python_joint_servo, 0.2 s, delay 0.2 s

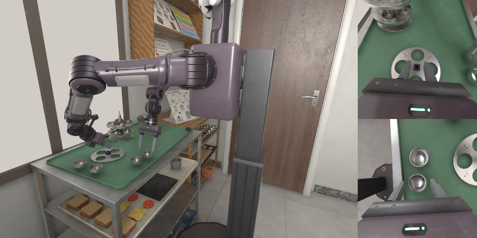R joints 92 13 -116 104 -45 -3 -95, 373 81 66, -2 34 -94, 100 7 0, 68. L joints 90 42 -127 72 -18 43 -125, 578 162 68, 4 -71 -71, -100 -6 1, 34. Torso joints 754. Base. Camera -169 769 464, 45 -85 -27, -88 -47 1
right.servo_j([1.608, 0.222, -2.021, 1.818, -0.789, -0.046, -1.657])
right.gripper.move(0.068)
left.servo_j([1.564, 0.725, -2.222, 1.264, -0.307, 0.745, -2.183])
left.gripper.move(0.034)
torso.move(0.754)
base.move(0.000, 0.000, 0.000)

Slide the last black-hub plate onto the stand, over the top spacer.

left.servo_j([1.557, 0.719, -2.223, 1.260, -0.303, 0.742, -2.187])
